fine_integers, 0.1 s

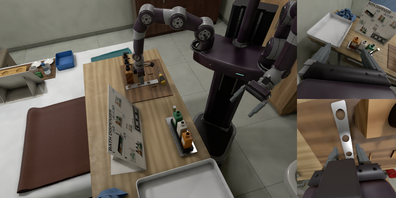R 240 -538 62, 0 1 -100, -69 -72 0, 56. L 373 135 323, 75 -36 -55, -44 -90 0, 94. Base. Camera 1044 123 1062, -52 -39 -76, -54 84 -7
24048,-53849,6161,-29109,11703,45,5580,37309,13541,32329,25279,-5813,13595,9400,0,0,0

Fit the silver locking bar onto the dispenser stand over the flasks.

23638,-53605,6438,-29117,11705,-38,5580,36781,13872,32480,25228,-5802,13654,9400,-147,87,2
